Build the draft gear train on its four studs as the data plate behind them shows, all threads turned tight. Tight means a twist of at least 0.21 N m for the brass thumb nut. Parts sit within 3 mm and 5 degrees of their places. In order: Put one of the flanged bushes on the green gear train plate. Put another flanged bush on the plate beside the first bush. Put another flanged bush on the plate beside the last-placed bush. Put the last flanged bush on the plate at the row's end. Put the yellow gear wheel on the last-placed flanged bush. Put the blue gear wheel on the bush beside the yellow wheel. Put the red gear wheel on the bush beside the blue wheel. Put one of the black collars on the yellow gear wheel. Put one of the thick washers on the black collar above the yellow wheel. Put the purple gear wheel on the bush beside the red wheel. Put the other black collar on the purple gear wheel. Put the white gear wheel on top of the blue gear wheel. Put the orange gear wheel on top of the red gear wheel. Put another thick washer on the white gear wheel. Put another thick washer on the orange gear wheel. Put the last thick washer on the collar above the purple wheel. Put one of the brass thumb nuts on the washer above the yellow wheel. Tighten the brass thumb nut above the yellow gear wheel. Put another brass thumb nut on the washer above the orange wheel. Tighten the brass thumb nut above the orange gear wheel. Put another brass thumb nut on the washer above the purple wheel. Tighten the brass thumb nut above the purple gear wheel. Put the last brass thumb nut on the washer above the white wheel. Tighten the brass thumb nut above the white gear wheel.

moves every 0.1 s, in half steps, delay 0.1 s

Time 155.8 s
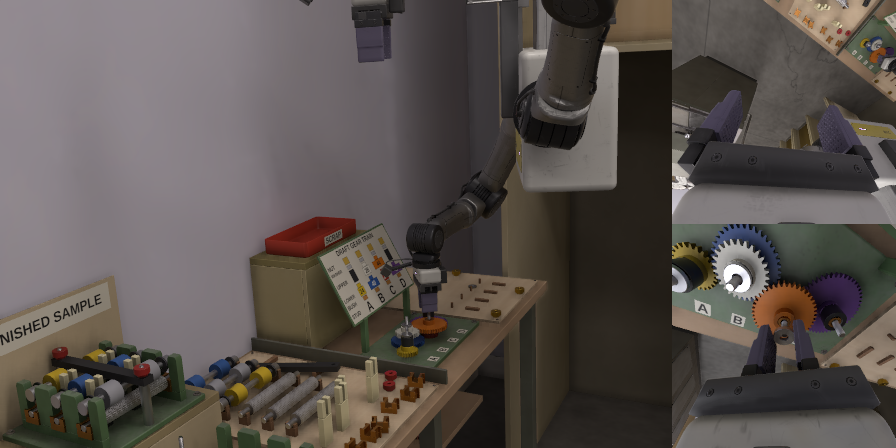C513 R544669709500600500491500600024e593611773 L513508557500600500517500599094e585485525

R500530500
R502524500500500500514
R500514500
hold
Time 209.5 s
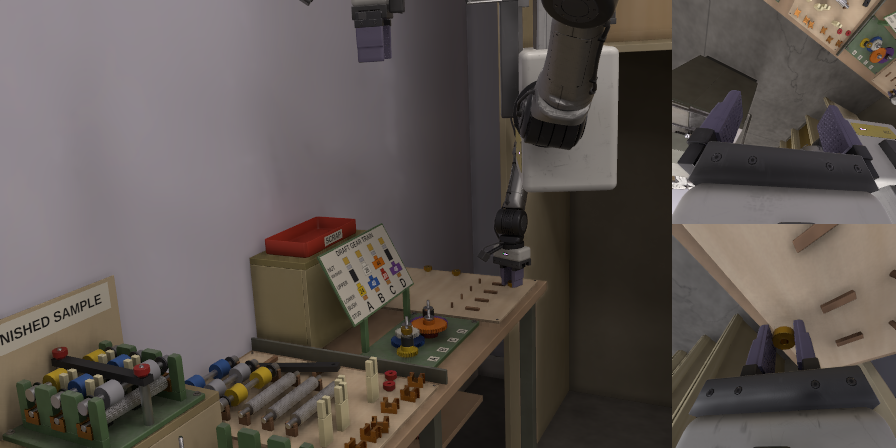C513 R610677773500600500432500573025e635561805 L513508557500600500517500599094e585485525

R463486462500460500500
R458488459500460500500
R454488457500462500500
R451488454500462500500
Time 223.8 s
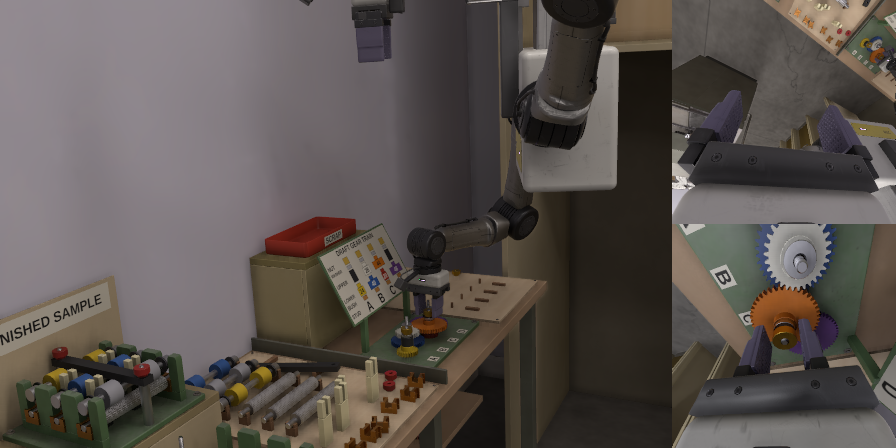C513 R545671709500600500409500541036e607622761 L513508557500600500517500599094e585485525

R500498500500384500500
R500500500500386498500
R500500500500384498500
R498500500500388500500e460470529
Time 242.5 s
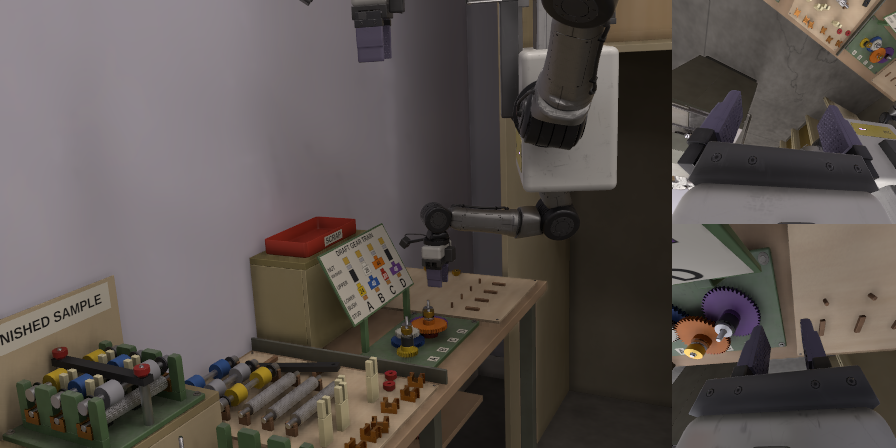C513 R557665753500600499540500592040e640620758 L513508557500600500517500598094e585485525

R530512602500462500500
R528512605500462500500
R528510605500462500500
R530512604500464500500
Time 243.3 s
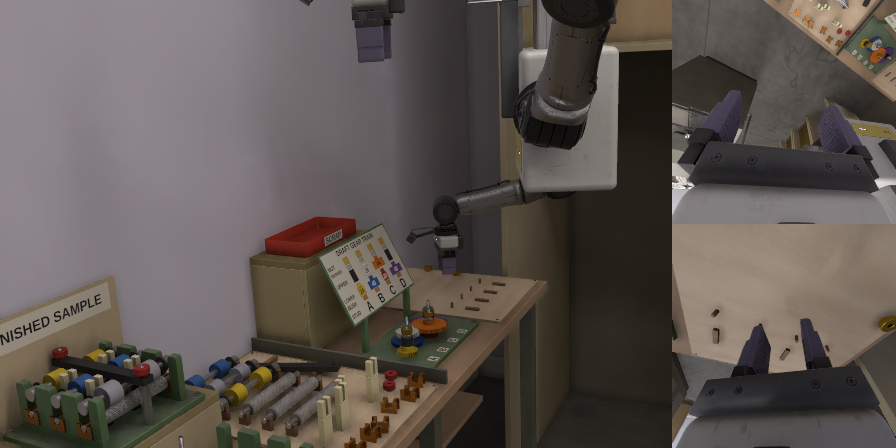C513 R569670796500600499488501599040e646598782 L513508557500600500517500599094e585485525

R530512602502462500500e493466532
R529512598502462500500e488474526
R526512589500462500500
R522512581500464500500
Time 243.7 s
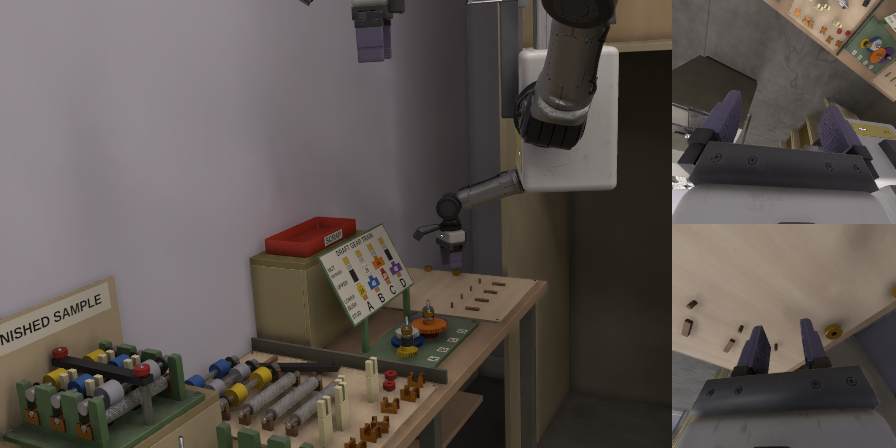C513 R575672816500600500461500592040e643592788 L513508557500600500517500599094e585485525

R521514574500468500500
R519516564502476500500
R514520548500486500500
R510522533
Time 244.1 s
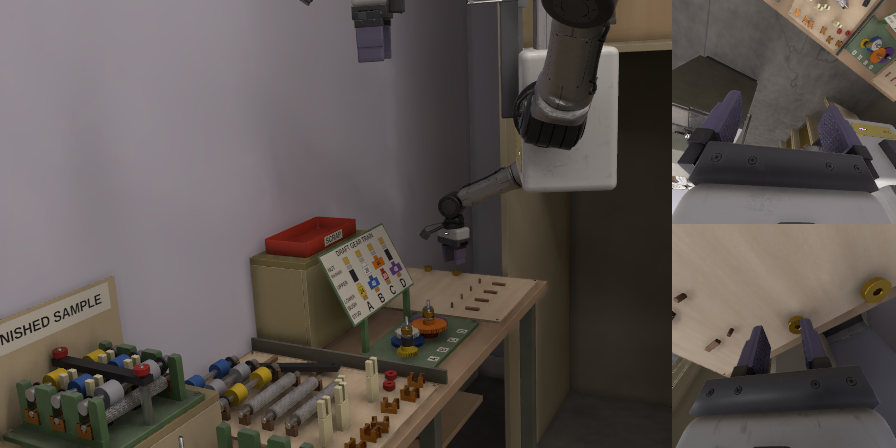C513 R579675831500600500444500583040e639591791 L513508557500600500517500599094e585485525

R505518517
R501512506502500500500
R500506500
hold
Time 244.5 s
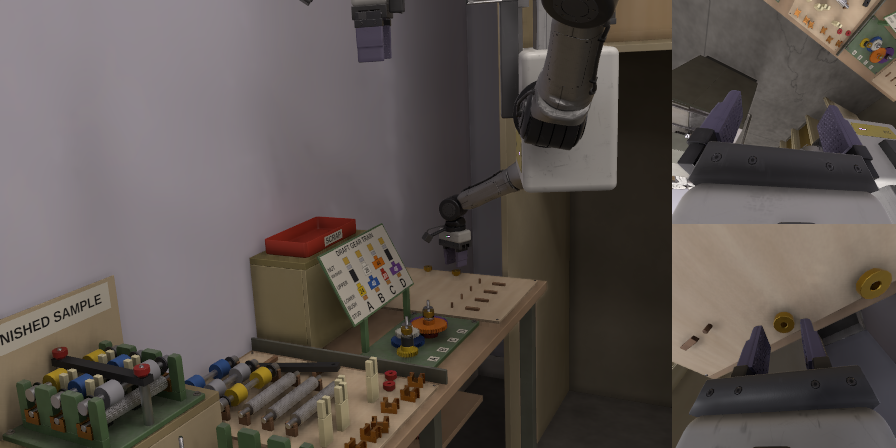C513 R580679834500600500443500582040e636593790 L513508557500600500517500599094e585485525

hold
hold
R500518500
R500534498
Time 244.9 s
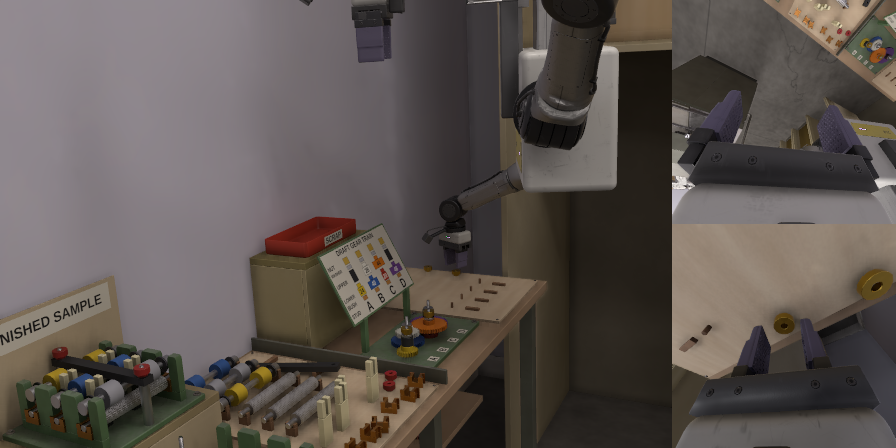C513 R580680834500600500443500582040e636594790 L513508557500600500517500599094e585485525

R499538496
R500526498
hold
hold
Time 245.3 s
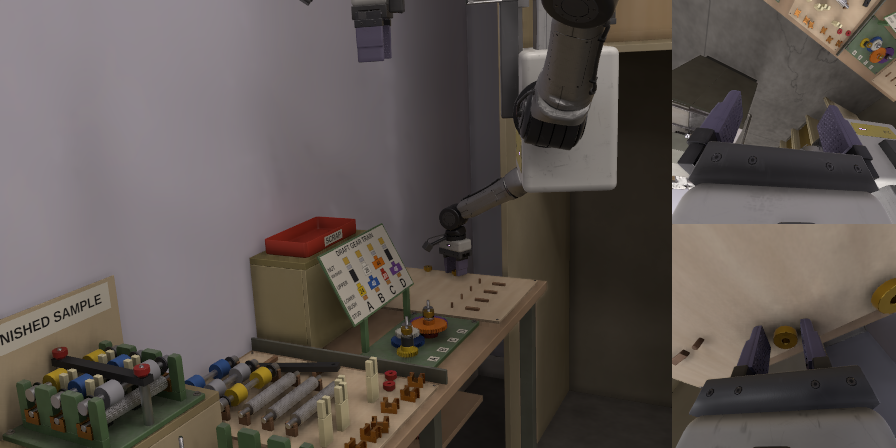C513 R580685834500600500443500582040e633597788 L513508557500600500517500599094e585485525

R500500500
R500502500500500500460
hold
hold
hold
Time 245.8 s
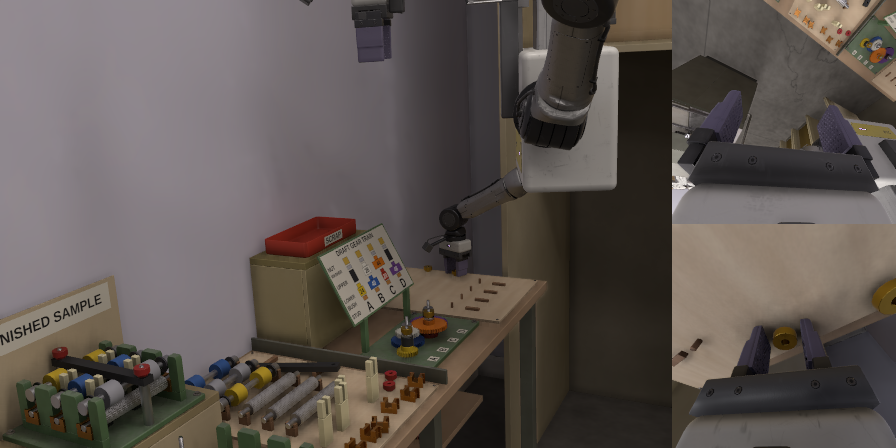C513 R580686834500600500443500582031e633597788 L513508557500600500517500599094e585485525

hold
hold
hold
hold
R496482490
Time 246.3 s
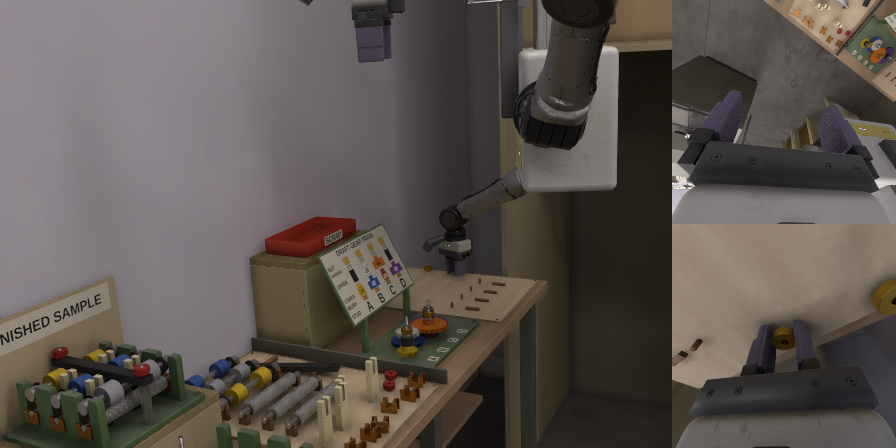C513 R580686834500600500443500582025e633597788 L513508557500600500517500599094e585485525

R494464477500498500500
R487460460500492500500
R482468444498484500500
R478476435498474500500
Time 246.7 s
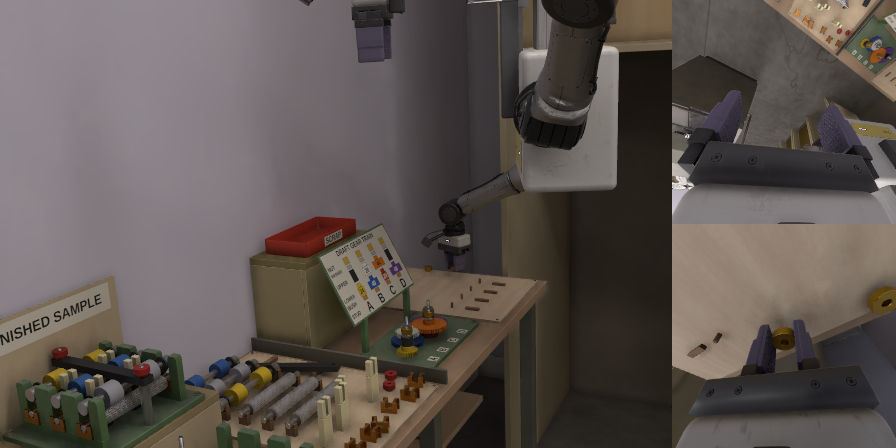C513 R578679826500600500438500579025e639593790 L513508557500600500517500599094e585485525

R479480437500468500500
R478484435500464500500
R477484429498462500500
R476484421498462500500
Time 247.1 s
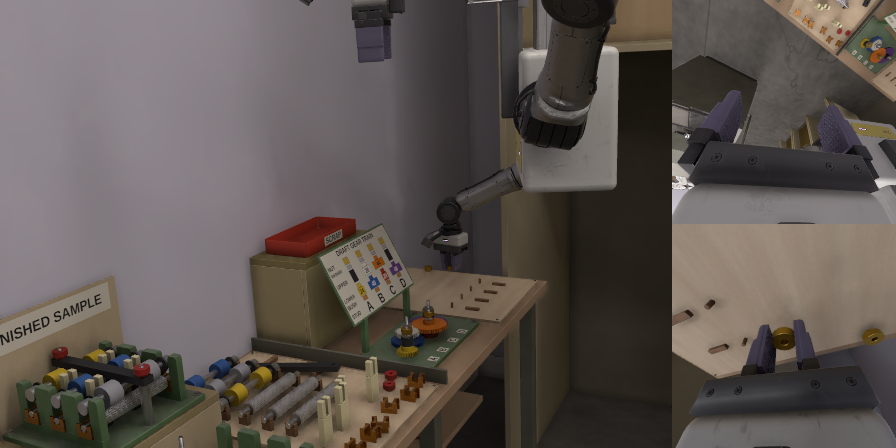C513 R573675812500600500421500561025e642590791 L513508557500600500517500599094e585485525

R473484417500462500500
R473486413500464500500e497506496
R470486412500464500500e493512495
R472486409498464500500e489512496
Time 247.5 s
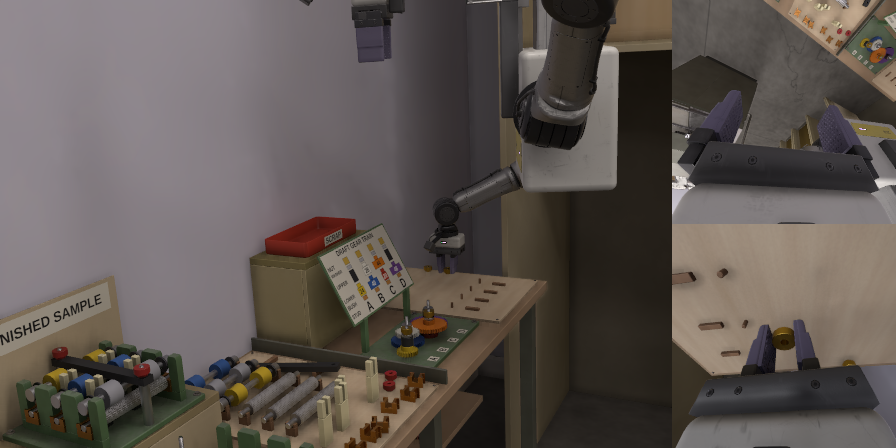C513 R568672795500600500408500538025e641590791 L513508557500600500517500599094e585485525

R472484411498462500500e485514496
R470484412498462500500
R470486410500464500500
R470486410500464500500
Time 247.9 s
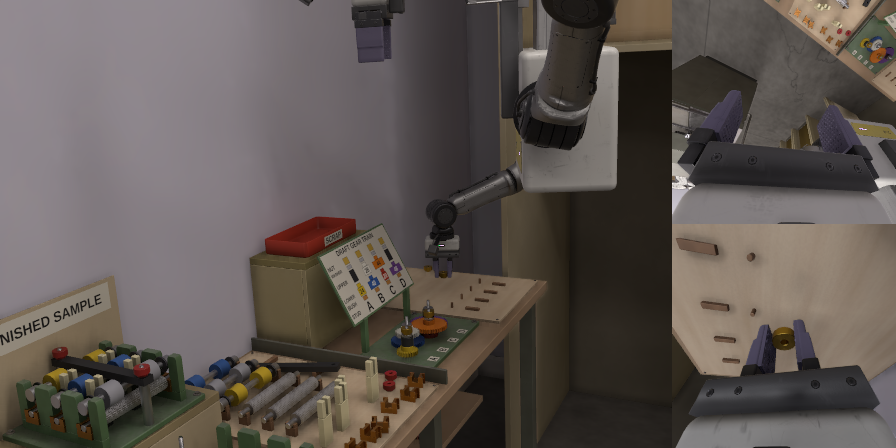C513 R562669776500600500401500513025e637594790 L513508557500600500517500599094e585485525

R472486411500464500500
R472484411498462500500
R472484411498462500500
R470486412500462500500e463540474
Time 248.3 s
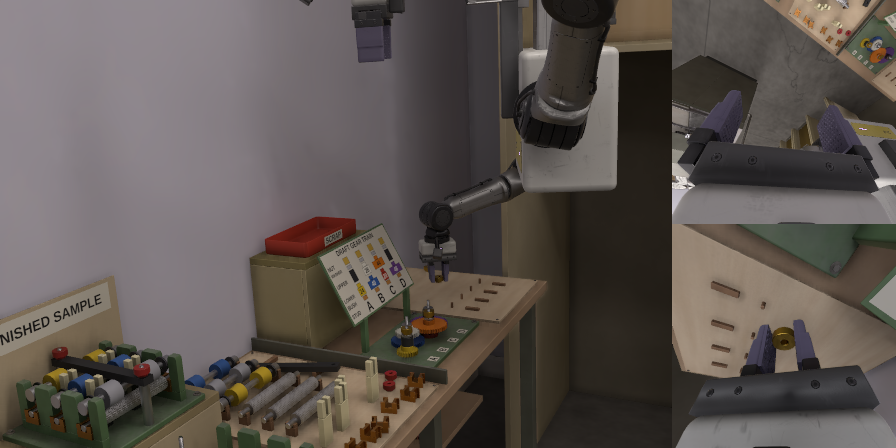C513 R556666758500600500401500486025e630600787 L513508557500600500517500599094e585485525

R473486415500464500500e460542470
R476488419498464500500e461536472
R477490429498464500500
R479492437500464500500
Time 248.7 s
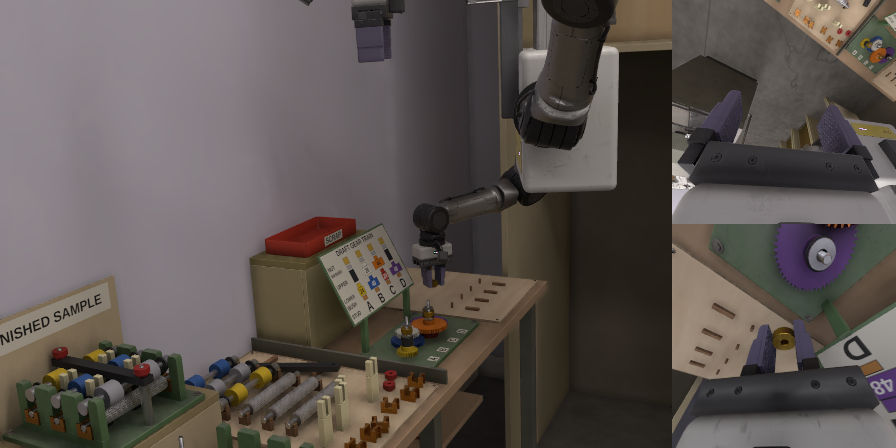C513 R551663741500600500408500461025e622607781 L513508557500600500517500598094e585485525

R481494440500464500500
R481496438500474500500
R481500440500484500500
R484510454
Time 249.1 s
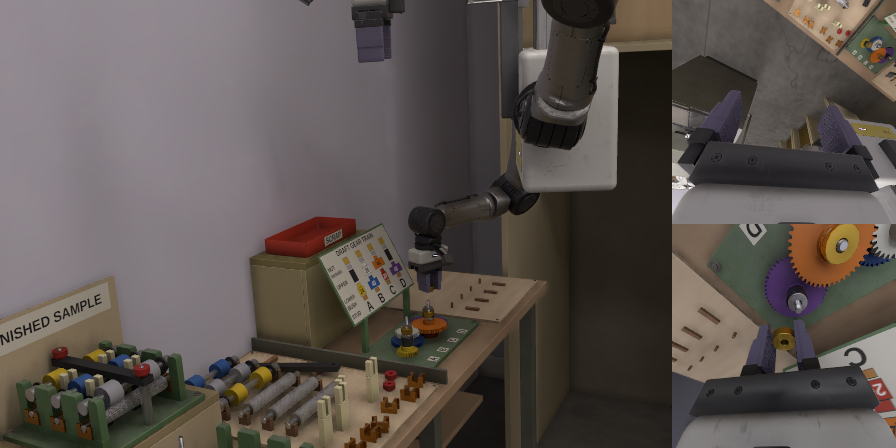C513 R547663729500600500417500444025e614613776 L513508557500600500517500599094e585485525

R492516475
R498512490
hold
R500502500
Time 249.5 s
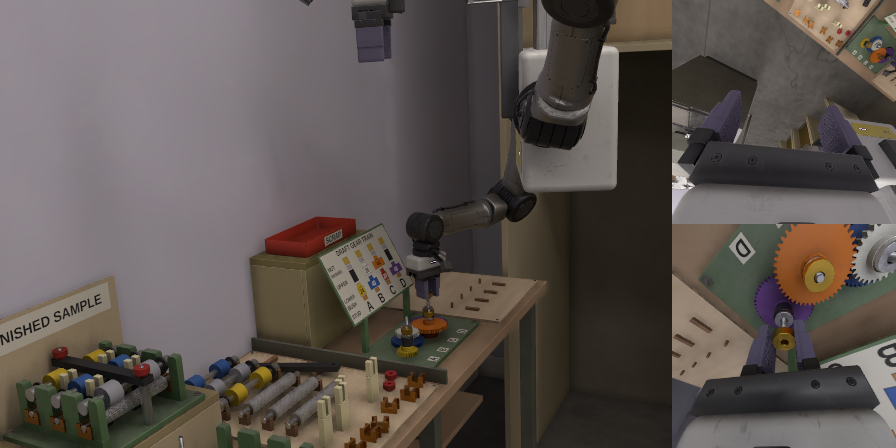C513 R546665725500600500418500443025e612615773 L513508557500600500517500599094e585485525

hold
hold
R500506502
R500512502
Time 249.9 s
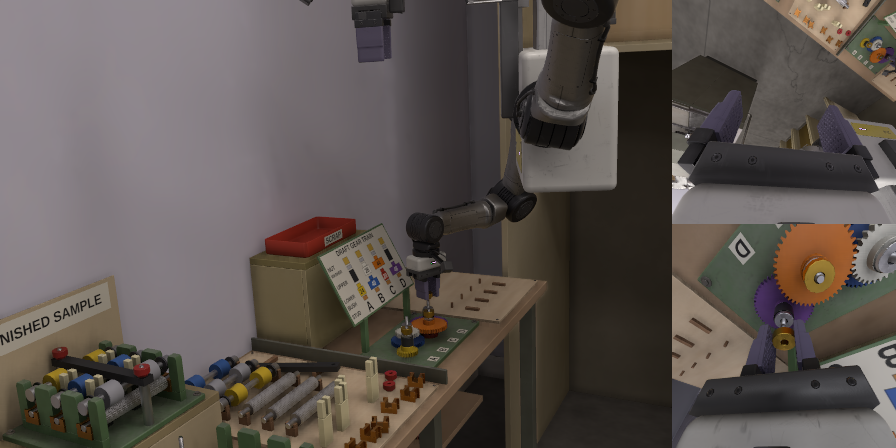C513 R546665725500600500418500443025e613615773 L513508557500600500517500599094e585485525

R500518500
R500518500
R498520500
R500518500
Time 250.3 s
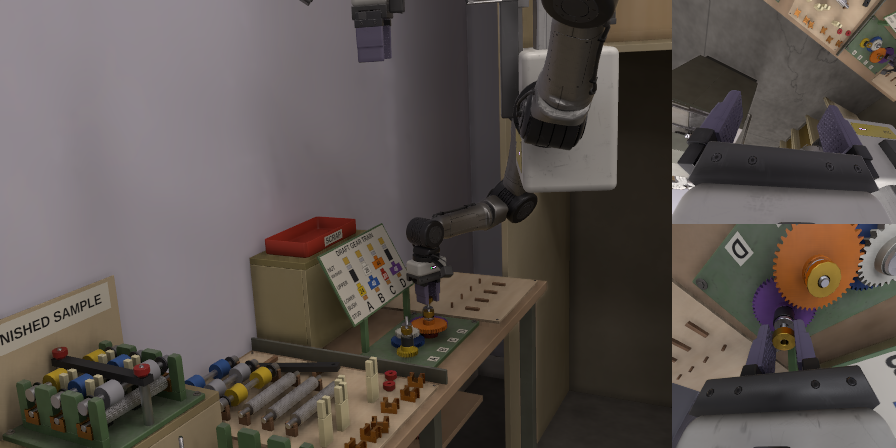C513 R546669726500600500418500443025e613615772 L513508557500600500517500599094e585485525

hold
hold
R498502500500544500500e518518473
R496502501500590500500
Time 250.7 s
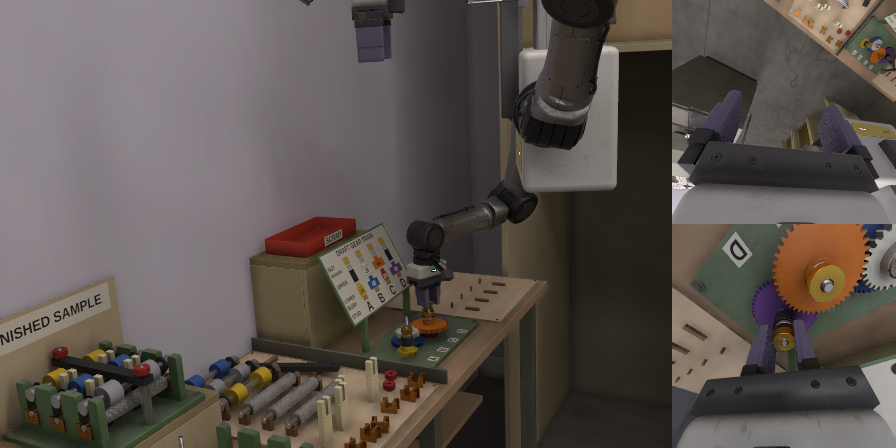C513 R546670725500600500413500451025e614617770 L513508557500600500517500598094e585485525

R496502501500614500500
R496502501500618500500e536540429
R496502501500618500500
R496502503500618500500
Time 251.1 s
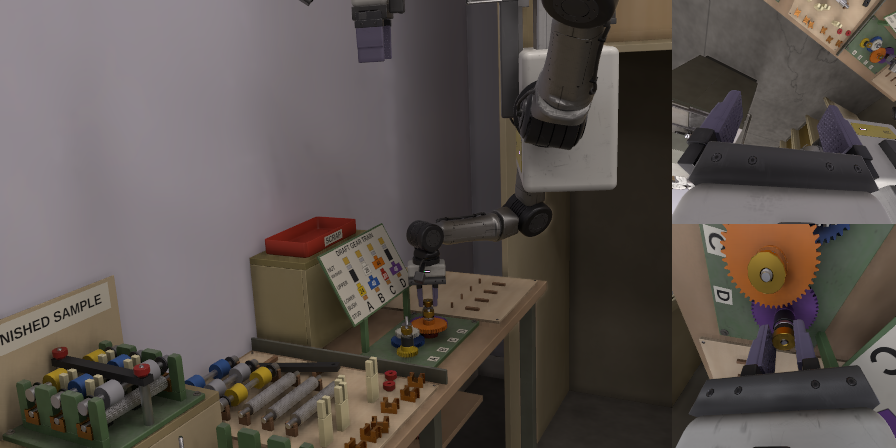C513 R546670725500600500405500530025e621625757 L513508557500600500517500599094e585485525

R498502502500616500500e529534408
R498502502500618500500
R498502502500618500500
R498502502500618500500
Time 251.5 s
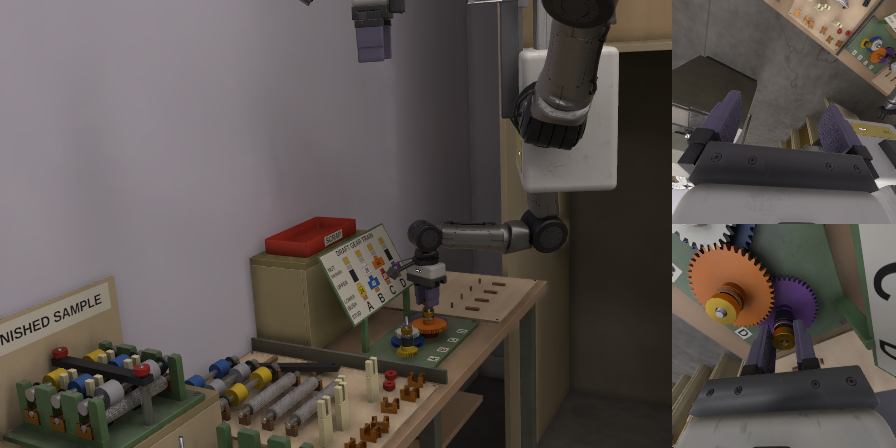C513 R546671726500600500456500590025e626631738 L513508557500600500517500599094e585485525

R498502502500618500500
R498502502500618500500
R500502502500616500500
R500502502500618500500
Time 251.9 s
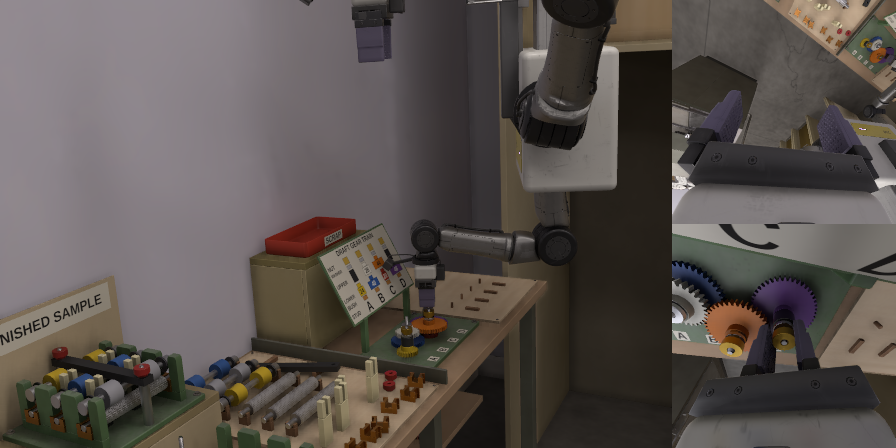C513 R546671726500600500536500593025e626633716 L513508557500600500517500599094e585485525

R500502502500618500500
R500502502500618500500e475490405
R502502500500616500500e484492442
R502502500500614500500e494496479
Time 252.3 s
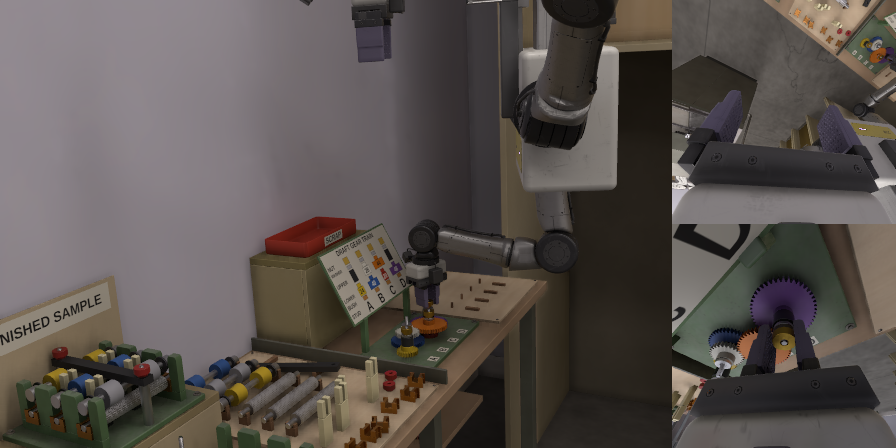C513 R546671726500600500593500538025e623632698 L513508557500600500517500599094e585485525

R502502500500598500500e499500496
R500502500500578500500e501500506
R500502500500546500500
hold
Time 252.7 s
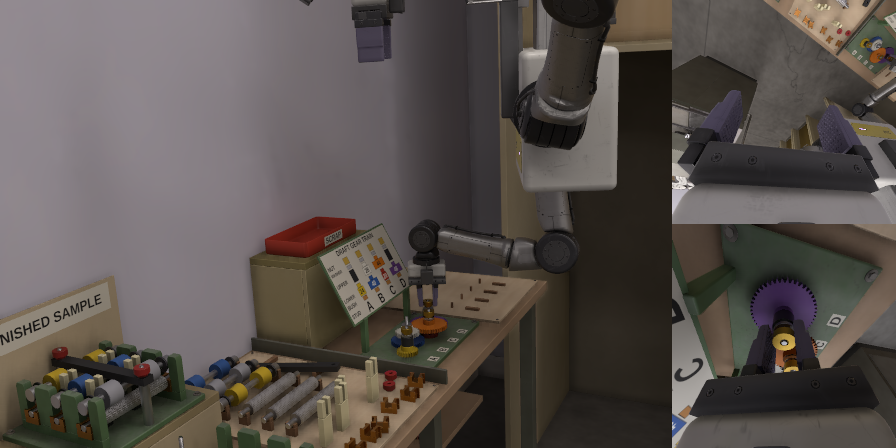C513 R546671726500600500599500484025e623632698 L513508557500600500517500598094e585485525

hold
hold
R500500500
hold
hold
hold
R500500500500500500511
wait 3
